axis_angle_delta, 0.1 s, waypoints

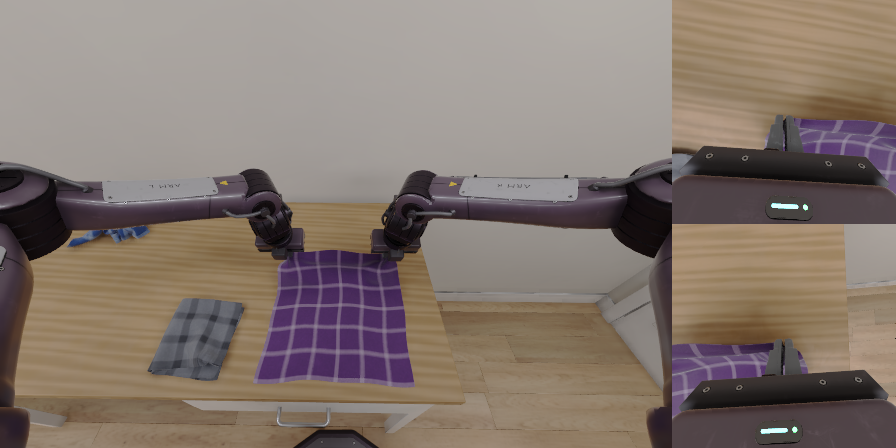R 569 -142 925, 34 0 -94, -1 -100 0, 3. L 574 133 925, 34 0 -94, 0 -100 0, 3. Base. Head 0 45. Camera 138 0 1477, 70 0 -71, 0 -100 0

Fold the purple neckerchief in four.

right position: -2.1 -0.1 2.6; rotation: 0.00 -1.00 0.00 6.5; gripper: 0.4
left position: -2.1 -0.1 2.6; rotation: 0.00 -1.00 0.00 6.5; gripper: 0.4
base: 0.0 0.0 0.0
head: 0.1 0.0
